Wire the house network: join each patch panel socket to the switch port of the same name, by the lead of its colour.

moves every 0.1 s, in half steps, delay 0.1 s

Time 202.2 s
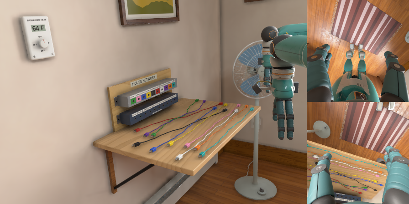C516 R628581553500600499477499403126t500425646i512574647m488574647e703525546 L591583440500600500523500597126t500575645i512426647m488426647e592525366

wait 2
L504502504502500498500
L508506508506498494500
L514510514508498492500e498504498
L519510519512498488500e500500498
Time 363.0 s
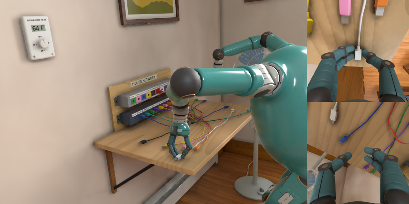C516 R593610663498599512400498495029t500476646i512523647m488523646e668536656 L518636507492599491580501440015t500517646i512484647m488485647e521545445

Lt500494500i500505500m500506500
Lt500499499i500505500m500501499
Lt500500499i500505500m500500499
Lt500494498i500502499m500505498
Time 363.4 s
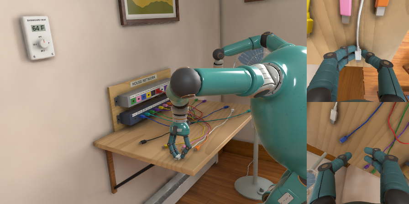C516 R593610664498599512400498495029t500476646i512523647m488523646e668536656 L517636507492599491580501440012t500517646i512489647m488486647e521545445

Lt500486495i500505498m500510497
Lt500481492i500509496m500514495
Lt500482492i500511495m500515494
hold
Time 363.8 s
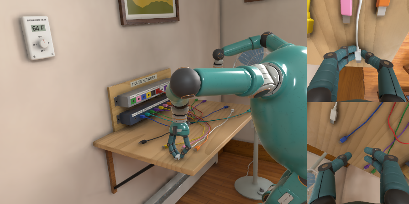C516 R593610664498599512400498495029t500476646i512523647m488523646e668536656 L517637507492599492580501440008t500514645i512489646m488487647e521545445

Li500511496
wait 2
L498482502500504500500
L496464510500508500500
L487466530500520500500
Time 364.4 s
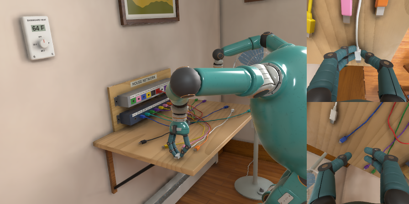C516 R593610664498599512400498495029t500476646i512523647m488523646e668536656 L517633508491599492578502437008t500514645i512489646m488487647e522543445

L478484549498532500500
L472496559500536500500e471516545
L470500561500538500500e474518547
L472500559500538502500
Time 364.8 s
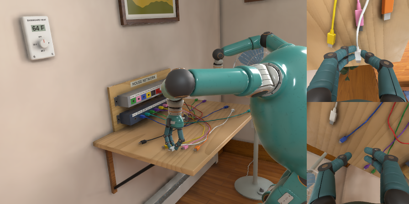C516 R593610664498599512400498495029t500476646i512523647m488523646e668536656 L511631520490599494559501420008t500514645i512489646m488487647e516547453

L474502557500538502500
L472500561500538500500
L470500561502536500500
L472500557502536500500
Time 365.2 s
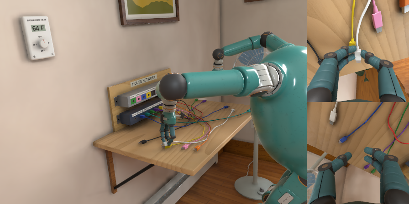C516 R593610664498599512400498495029t500476646i512523647m488523646e668536656 L505631533489599497535501406008t500514645i512489646m488487647e512552463

L476500551500534500500
L481500541500526502500
L487500528500518502500
L492500514
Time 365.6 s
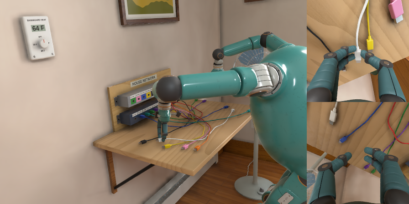C516 R593610664498599512400498495029t500476646i512523647m488523646e668536656 L500631542488599499515501401008t500514645i512489646m488487647e510554470

hold
hold
hold
L500502496 B500500499
L500502490 B500500497
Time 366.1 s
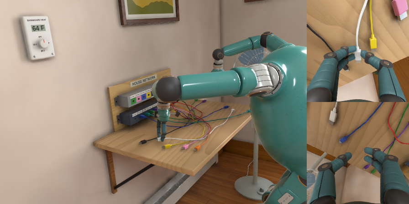C516 R593610664498599512400498495029t500476646i512523647m488523646e668536656 L500631543488599499514501401008t500514645i512489646m488487647e510555471

L499500484500498500500 B501500493
L499500478500496500500 B502500489
L499500472500494500500 B502500486
L499500466500492500500 B502500484
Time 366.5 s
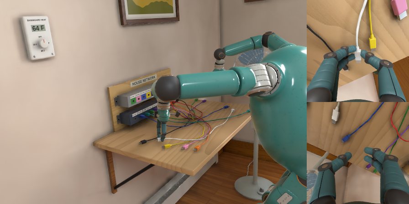C516 R597610665498599512400498498029t500476646i512523647m488523646e672536655 L500631543488599500514501401008t500514645i512489646m488487647e509553471

L499500460500492500500 B502500482
L501500456500492498500 B503500480
L499500456500492498500 B503500478
L499500456500492500500 B503500478
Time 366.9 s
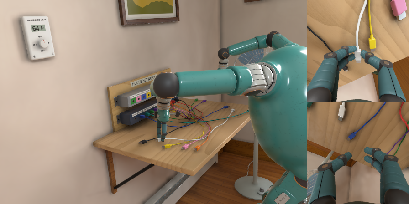C516 R605610668499599512400498504029t500476646i512523647m488523646e679536654 L500631542488599500514501401008t500514645i512489646m488487647e507550471

L498502454500492500500 B503500478
L498500454500492500500 B503500479
L499500460500492500500 B502500481
L499500464500492500500 B502500483
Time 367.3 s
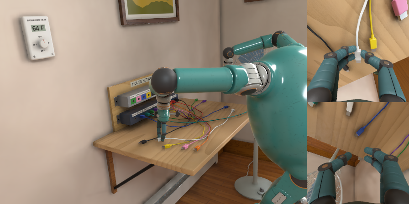C516 R613610671499599512401498510029t500476646i512523647m488523646e686536652 L500631543488599500513501401008t500514645i512489646m488487647e506547473

L499500470500494500500 B502500485
L499500476500496500500 B502500488
L499502482 B501500491
L500500490500498500500 B501500495
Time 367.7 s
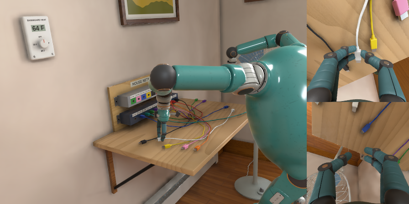C516 R618610673500599512401498514029t500476646i512523647m488523646e690536651 L500631543488599500513502401008t500514645i512489646m488487647e506544474

hold
L500500500
hold
hold
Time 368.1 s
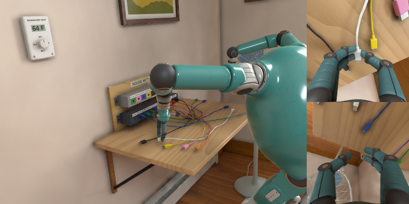C516 R618610673500599512401498514029t500476646i512523647m488523646e691536651 L500631543488599500513502401008t500514645i512489646m488487647e506544474

R506504488500508500500 L494500510500508500500
R511510476500516500500 L489500522500518500500
R515514467500522500500 L483500537500526500500
R517516461500526500500 L479500545500532500500
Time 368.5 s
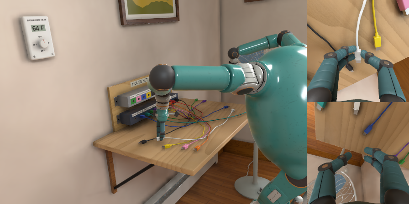C516 R620612668501599512403498524029t500476646i512523647m488523646e692536650 L498631547488599501502502400008t500514645i512489646m488487647e504546477

R519516457500528500500 L478500549500536500500
R519516457500530500500 L476500549500538502500
R519516457500530500500 L476500549502538502500
R519516457498528500500 L476500549502538500500
